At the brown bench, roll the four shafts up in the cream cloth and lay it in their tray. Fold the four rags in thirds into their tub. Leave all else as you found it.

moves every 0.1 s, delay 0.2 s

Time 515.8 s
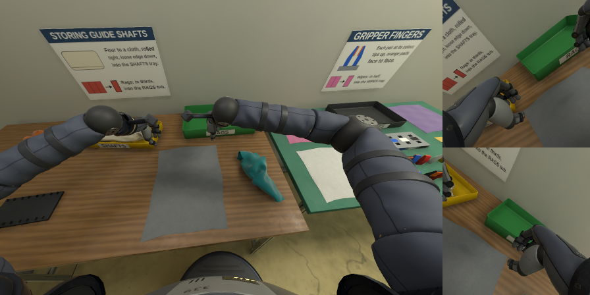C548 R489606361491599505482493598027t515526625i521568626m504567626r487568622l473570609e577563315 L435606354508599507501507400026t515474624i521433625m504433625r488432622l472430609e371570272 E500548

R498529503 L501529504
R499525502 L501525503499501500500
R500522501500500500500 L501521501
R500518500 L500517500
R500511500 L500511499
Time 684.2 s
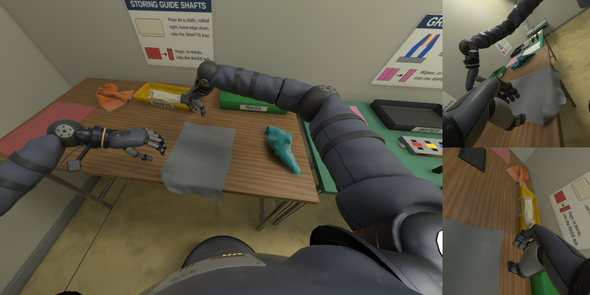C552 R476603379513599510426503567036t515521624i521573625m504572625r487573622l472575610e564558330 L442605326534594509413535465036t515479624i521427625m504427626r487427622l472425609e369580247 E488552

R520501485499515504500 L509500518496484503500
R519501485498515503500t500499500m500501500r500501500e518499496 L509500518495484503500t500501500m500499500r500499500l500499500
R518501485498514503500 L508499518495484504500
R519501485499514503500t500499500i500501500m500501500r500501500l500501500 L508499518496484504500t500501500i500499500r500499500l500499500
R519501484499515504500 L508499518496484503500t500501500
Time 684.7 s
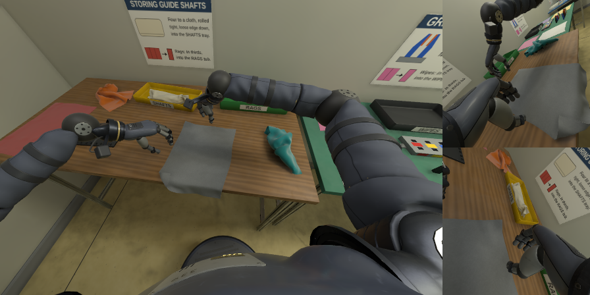C552 R485604372508600505445500583038t515521624i521574625m504574625r487574622l472576610e573559328 L446605335526596509423526441038t515480624i521427625m504426626r487426622l472424609e371579253 E488552

R519501485499515504500t500498500m500501500r500501500l500501500 L509499518495484503500t500501500i500499500m500499500r500499500l500499500
R520502485499514503500 L509500519495484503500t500501500
R520502485499514503500i500501500r500501500l500501500 L509500519496484504500t500501500i500499500r500499500l500499500
R519501485498514503500 L508500518496484504500
R519501485498515503500m500501500l500501500 L508499518496484503500t500501500m500499500l500499500
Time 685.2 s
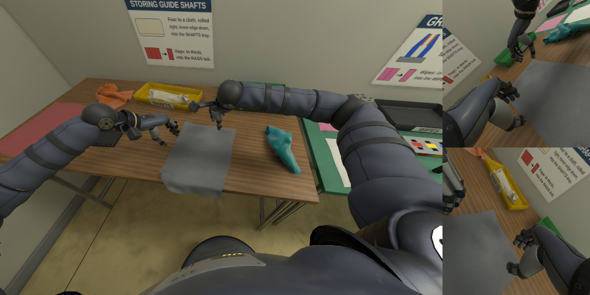C552 R496604363502600503471498596041t514519624i521575625m504575625r487575622l472577610e584561324 L451605346517598506445514418041t515481624i521425625m504425626r487425622l472423609e378578267 E488552

R519501484499515504500 L508499519495484503500
R519501484499514504500t501499500i500501500r500501500l501501500e514500493 L508500519495484504500t500501500i500499500r500499500l500499500
R520502485499514503500 L509499519495485504500
R517501487499513502500 L508500516496487503500
R509501492499507501500 L504500509498492502500
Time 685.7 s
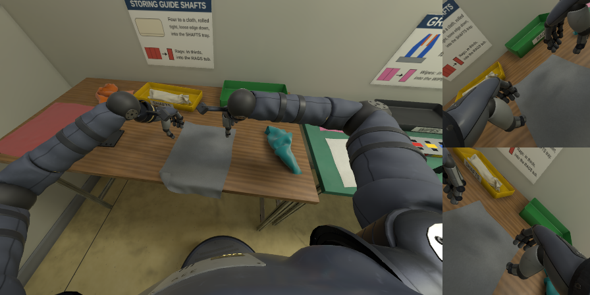C552 R506605354495600501498499600043t515518624i521576625m504576625r487576622l472578610e591563321 L455606356509600501471504404043t515482624i521424625m504424626r487424622l472422609e387577279 E488552

hold
R499500499500500500500
hold
hold
R501500500 L502500500
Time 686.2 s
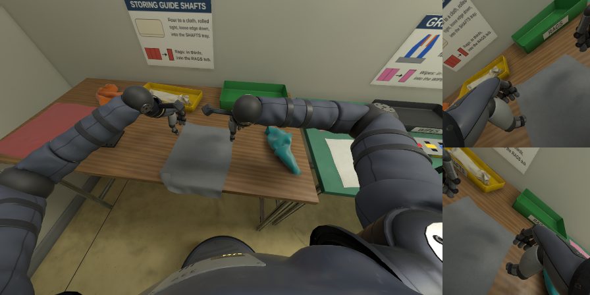C552 R510606352493600501507499600044t515518624i521576625m504576625r487577622l473579610e592564320 L456606359507600499481500402043t515482624i521424625m504424626r487424622l472421609e390577282 E488552

L501500500
R498507499 L498507500
R495516497500501500500 L495516499501501500500
R493523496 L494523499
R493523496501501500500 L494524499501501500500e495508492
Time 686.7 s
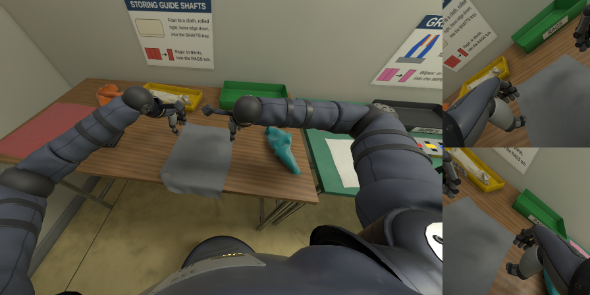C552 R509608351493600501507500600044t515518624i521576625m504576625r487577622l473579610e591565320 L456608359507600499480500402043t515482624i521424625m504424626r487424622l472421609e390578281 E488552

R493524495 L494524499501501500500
R493523495501501500500e492509502 L495523499501501499500
R495518497501501500500e494507501 L497518499
R498510499501501500500 L498511500500501500500
R500506499 L500506500
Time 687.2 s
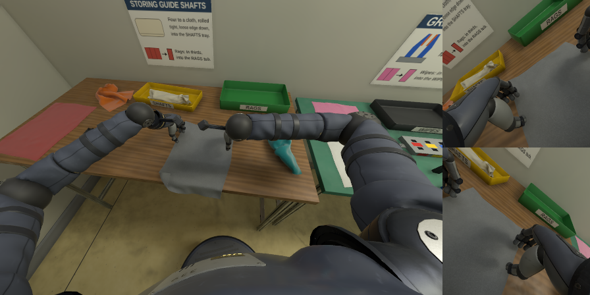C552 R506619349493600502509499600044t515518624i521576625m504576625r487577622l473579610e588570320 L453619359507600500478502402043t515482624i521424625m504424626r487424622l472421609e388582278 E488552

R501505500 L501505500
R500505500 L500505500
R500505500 L500505500
R500504500 L500504500
hold
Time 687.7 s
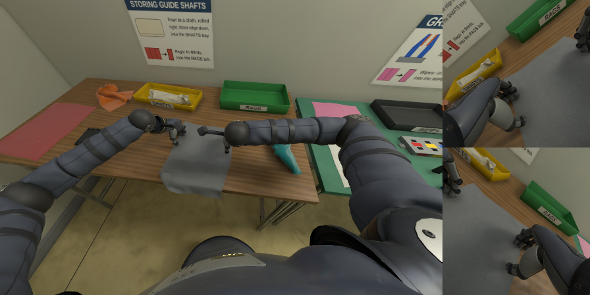C552 R505623349493600503510498599044t515518624i521576625m504576625r487577622l473579610e587573320 L453623359507600500478502403043t515482624i521424625m504424626r487424622l472421609e388584277 E488552

Lt501501500m500499500
L500502500
Rt500501500i500498500m500499500r500498500 Lt501499500i500502500m500502500r500503500l500501500
R500502499t500508499i500496499r500494500l500494500 L500502499t501493499i500504499m500502499r500506500l500506500
R500502497t501520496i500490498m500495499 L499502497t502483497i499509499m500505499
R500502496t502530492i499485497m500491498 L499501496t503472492i499514497m500508498r500504500l500505500
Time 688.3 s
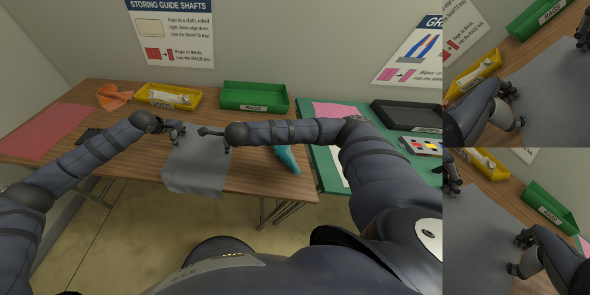C552 R505624349493600503510498599041t515519624i521574625m504576625r487574622l473577610e587573320 L453624359507600501478502403041t515481624i521426625m504425625r487426622l472423609e388584277 E488552

R500502496t503528491i499485497m500490498r500497500l500497500 L500501497501500500500t503471491i499515497m500509498r500503500l500503500
R500501496t502518493i500488497m500491498r500495500l500495500 L500500497t502479492i500513496m500509498r500505500l500505500
R500500496501500500500t501509497i500491498m500492499r500493500l500493500 L499500496t501489497i500509498m500508499r500506500l500506500
R500500496t501508497i500491498m500494500r500494500l500494500 L499500496t500491497i500509498m500506499r500506500l500507500
R499500496t501509497i499490498m500495500r500495500l500495499 L499500497t500491496i500511497m500505499r500505500l500506500
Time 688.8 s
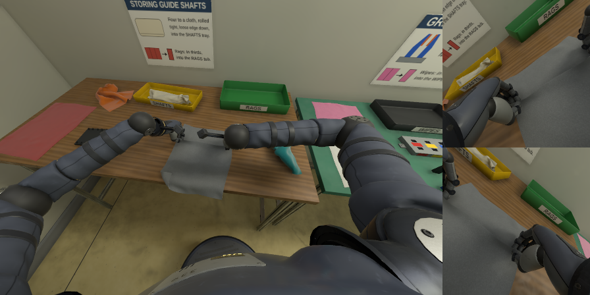C552 R505624347493600503510498599000t517548617i521561623m504564622r487568622l473570610e587573320 L453624357507600501477503403000t518453617i521440623m504436623r487433622l472430609e387584275 E488552

R499500496t501511496i500488497m500495500r500495500l500495499 L499500497501500499500t500489495i500513496m500505499r500505499l500505500
R500500496501500500500t501512495i500487496m501495499r500495500l500496500 L499500496m500505500
R499500496t501513494i500486495m501494499r500496500l500496500 L499500495501500500500t500488495i499513496r500503500l500503500
R499501496501500499500t501514493i499485495m500494498r500497500l500496500 L499500496501500500500t500487494i499514495m501505499r500503500l500503500
R499501497502500499500 L499500497502500500500t500486494i499515495m501505499r500503500
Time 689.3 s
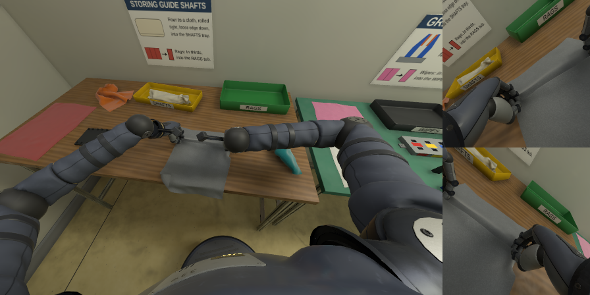C552 R505624345493600505510496599000t518548619i522560624m504559624r487558622l472561609e587574320 L452624355508600503477504403000t518452619i521440624m504442623r487441621l472439609e386585273 E488552

R500501497502500500500t500515493m500494498r500498500 L499500497t501485493l500502500
R500501497502500500500t500516492i499484494m501494498r500498500l500499500 L499500497502500499500i499516495m500505499r500502500l501502500
R501500498r500498500l500498500 L499500498t501484492i499517494r500502500l501503500
R500500498501500500500t500516492i498483494m500495499r500498500 L499501498i499518494m500505499r500502500
Lt501483491m500504498r500502500l500502500
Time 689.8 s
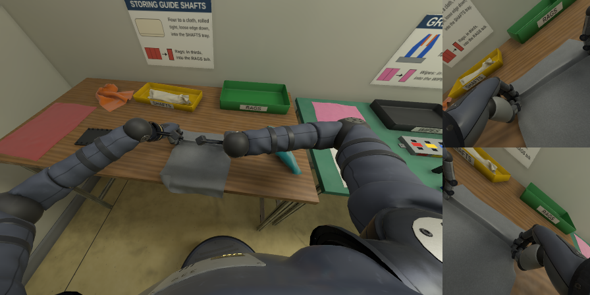C552 R505624344494599508510492599000t518548619i522560625m504555623r487555622l472557609e586575320 L452624354509599506478508403000t518452619i522440625m504446623r487445621l473443609e384586271 E488552

Ri499482493m500495498l500499500 L500500500i498519493m500504498r500502500l500502500
Rt501518491i500481493m501495498r500498500l500498500 Lt500482491m500504498r500502500
hold
Lm501504499l500501500
R500501500t500518491m500495498r500499500l500499500 Li498520492m501505498r500501500
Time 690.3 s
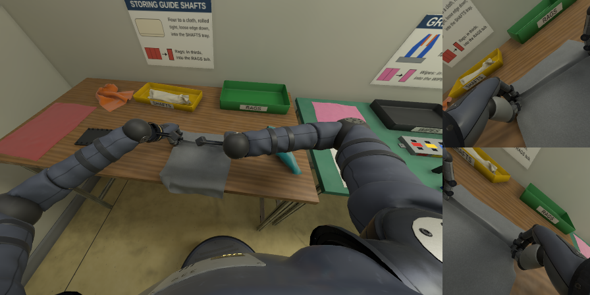C552 R505624343494599509510492599000t519549620i522559626m504554623r487553622l472555609e586575320 L452624353509599506477508403000t518451620i522440626m504447623r487447621l473446609e384586271 E488552

Lt501482490
Ri497481492
Rt500519490i497480492m500495498r500499500 Lt501481490
R500498500l500499500 L500497500
R501493500 L500492500
R501489500i501479492m501495498 L501489500r500501500l500501500
R501487500r500499500e500490503 L501488500m500505498
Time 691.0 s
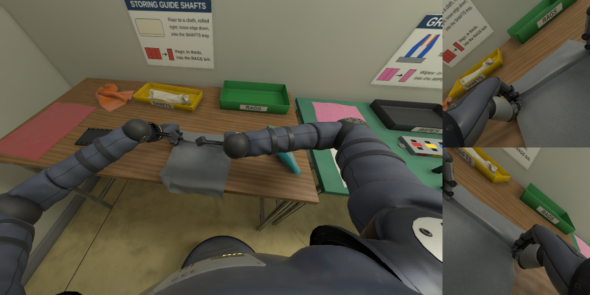C552 R505623343494599509510492599000t517549620i519560626m503552623r487551622l472553609e586575320 L452623353509599506477508403000t518451620i522440626m505447623r487448621l473446609e384585271 E488552

R500483500 L500483500
R500476500t501520489i500479491 L499476500i498521492
R500472500m501494497l500499500 L499471500m500505498
R500471500 L500470500
R500479500i495480492 L501479500t500481490i496521491r500501500l500501500e499489505
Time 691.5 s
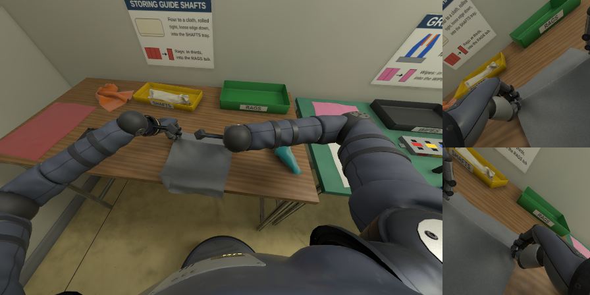C552 R505615343494599509510492599000t518549621i522559626m504552624r487550622l472553609e586570321 L452615353509599506478508403000t518451620i523440626m504448623r487449621l473447609e383582272 E488552

Le499494502
R500499500 L500499500
Rr500499500 L499500500m500504498
R499500500i499479491 Lt500481489
hold
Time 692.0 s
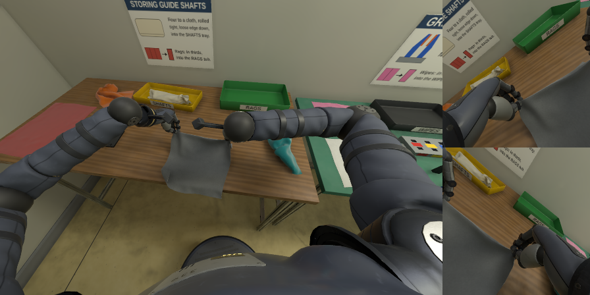C552 R505607343494599509510492599000t517551620i521559626m504551623r487550622l472552609e586567322 L452606353509599506477508403000t519450620i525440627m504450623r487450621l473448609e383578274 E488552

Li495522491
Ri492481492m500494497
Rt500519490i490483493l501499500
Lr500501500l500501500
Ri493481492
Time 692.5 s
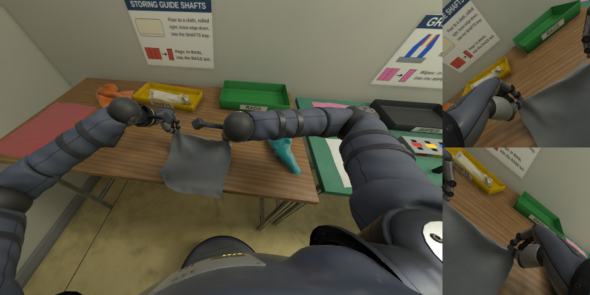C552 R505607343494599509510492599000t518551620i528556626m504552624r487549622l472552609e586567322 L452606353509599506477508403000t519450620i526441627m504452622r487450621l473448609e383578274 E488552

R500496500i497480491 L500496499501499500500
R500484500502499499500r500499500 L500484497503499500500
R500473500504498499500 L499473496504498500500
R500468499504498499500t501519489i492481492m501493497e500480504 L499468495504498500500
R500468499504498499500 L500468494504498499500
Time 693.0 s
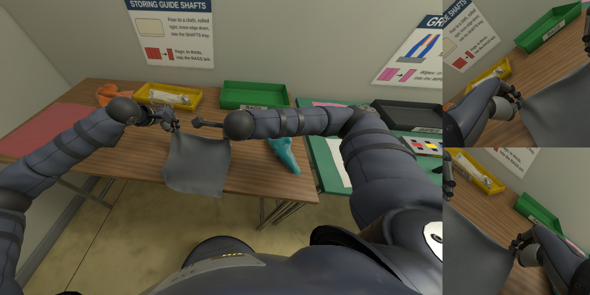C552 R505602343494599511509490599000t518551620i529556626m504552624r487549622l473551609e585564323 L451602353509599509479510403000t519450620i526441627m504452622r487451621l473449609e382576274 E488552

R500468500504498499500l500499500 L499467495504498499500
R499468501504498499500e499475502 L498468495504498500500e496485501
R499468502505498499500i494480491e500469501 L499468495505498500500e496484501
R498469503505497500500e502465498 L498469494505497500500
R498470505505494500500e507472496 L498470493505494500500
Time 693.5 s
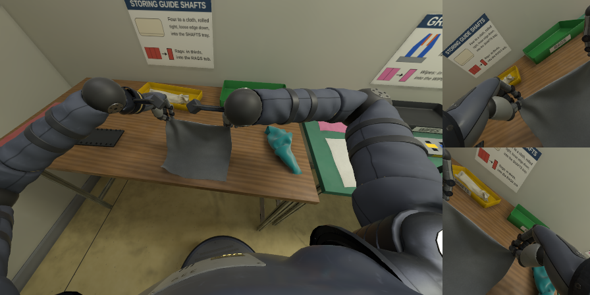C552 R505585344495598518505482598000t517552620i525556626m504552624r487548622l473550609e585551324 L451585350509598517483518403000t519450620i526441627m504452622r487451621l473449609e380569274 E488552

R498470508505492500500i492482492e509479494 L498471494505492500500
R498470510506491501500 L499470495506491500500
R498472511506491501500 L500472494506491501500
R497470512506491501500i492481492 L499470495506491501500
R496471512506490500500 L498471494506491500500
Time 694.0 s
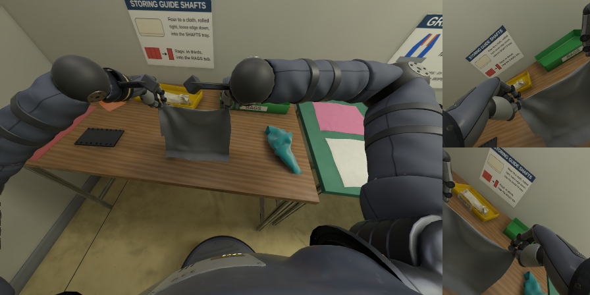C552 R503568348492596527493472596000t518552620i527556626m504552625r487548622l473550609e589540322 L450568348506596528495528404000t519450620i526441627m504452622r487451621l473449609e380562277 E488552

R496471512507490500500i496480491 L498471494506490500500
R497471512507491501500i502478490 L498472494506490501500
R498472512506491501500 L498472494506491501500
R498475510505492501500 L499475495505492501500
R499485506503495501500i494481492 L499485497
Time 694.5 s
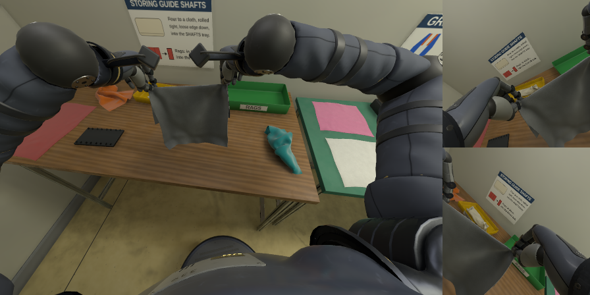C552 R501553355486592536477461589000t518553620i523557626m504552625r487548622l473550609e593537319 L449553345499592539511539409000t519450620i526441627m504452622r487451621l473449609e383555281 E488552

hold
hold
Ri499478490
Ri501477490
hold
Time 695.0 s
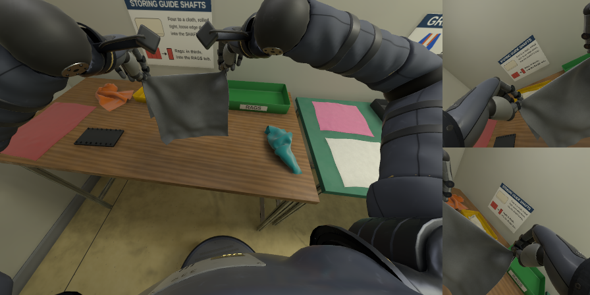C552 R501547357483591538472458586000t517554619i519559627m504550624r487548622l473550609e594537318 L448547344497591542516542411000t519450620i526441627m504452622r487451621l473449609e385552282 E488552

R501500500 L501500500
R501501500
hold
hold
hold
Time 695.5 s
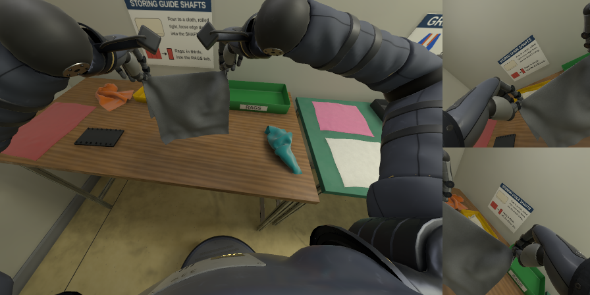C552 R501548357483591538472458586000t517554619i517559627m504550624r487548622l473550609e595537318 L448547344497591542516542411000t519450620i526441627m504452622r487451621l473449609e385552283 E488552

B500500499
B505500491
B513500477
B523499461
R502502504500500500500 Lt500480489 B531499447
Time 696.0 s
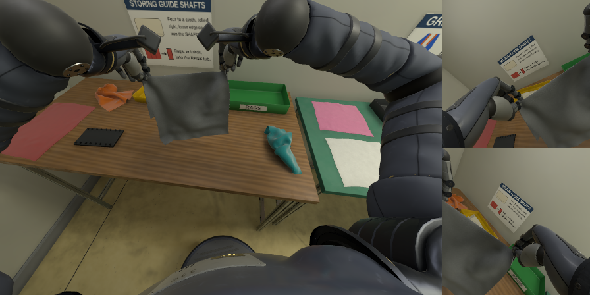C552 R501548357483591539472458586000t517554619i517559627m504550624r487548622l473550609e595537319 L448547344497591542516542411000t519450620i526441627m504452622r487451621l473449609e385552283 E488552

L502501504 B537498437
L502500502 B541497430
L502499500 B543497427
R502499500 B542497430
B538497435
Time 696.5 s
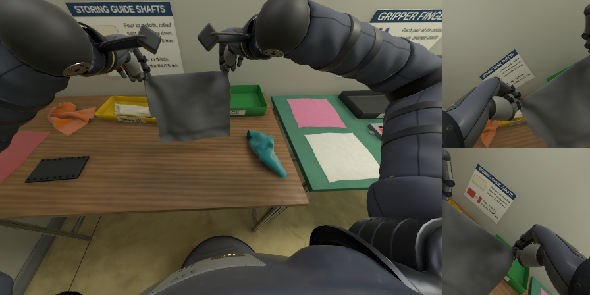C552 R501548357483591539472458586000t516554619i517559627m504550624r487548622l473550609e597537318 L449547344497591542516542411000t519450620i526441627m504452622r487451621l473449609e387552288 E488552

B533498444
R500499497 B526499458
B518499472
R498499497 L498499496 B508499486
L498499496
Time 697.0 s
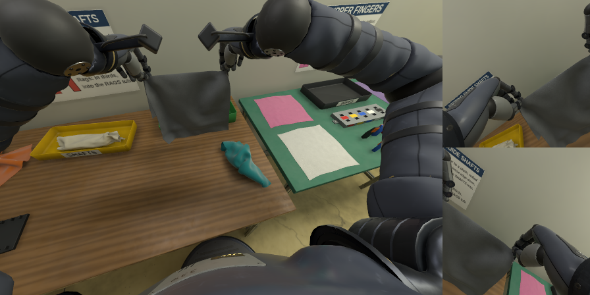C552 R501548357483591539472458586000t516554619i517559627m504550624r487548622l473550609e595537317 L449547344496591542516542411000t519450620i526441627m504452622r487451621l473449609e385552284 E488552

R498498497
L499499498
R500500501
hold
hold
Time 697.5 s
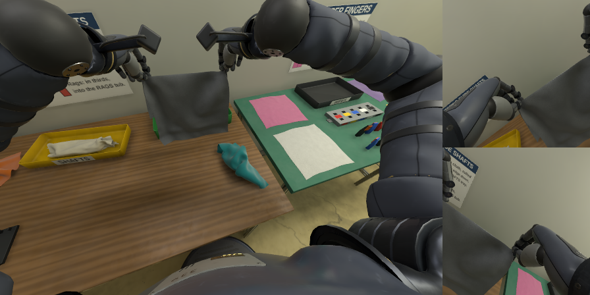C552 R501547357483590539472458586000t516554619i517559627m504550624r487548622l473550609e595537319 L448547344497591542516542411000t519450620i526441627m504452622r487451621l473449609e385552283 E488552

hold
B500500500
E503498
E519487
E540474
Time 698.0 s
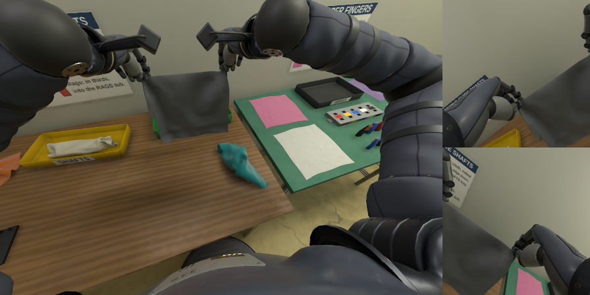C552 R501548357483591539472458586000t516554619i517559627m504550624r487548622l473550609e595537318 L448547344497591542516542411000t519450620i526441627m504452622r487451621l473449609e385552283 E488552

E551466
E542473
hold
hold
hold
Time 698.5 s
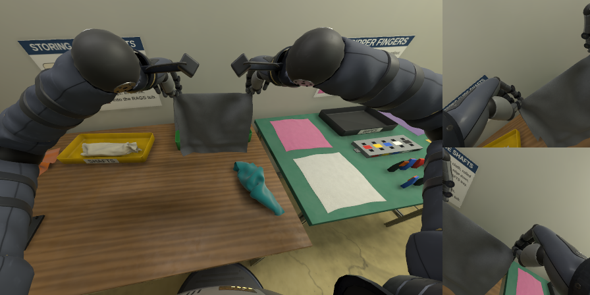C545 R525550353490591541489458590000t516554619i517559627m504550624r487548622l473550609e609539297 L471550350505591542498542409000t519450620i526441627m504452622r487451621l473449609e397555302 E499545

hold
hold
hold
hold
hold
